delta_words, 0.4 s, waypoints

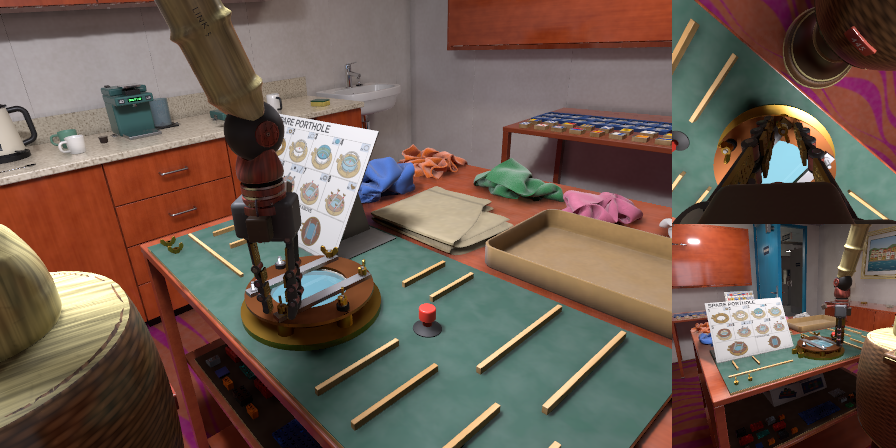R -123 401 629, 0 100 0, -98 0 18, 32. Base. Camera 487, -3 40 92, 100 8 0

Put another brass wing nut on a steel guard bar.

R left 3 up 21 away 4 ccw 1 B500500500
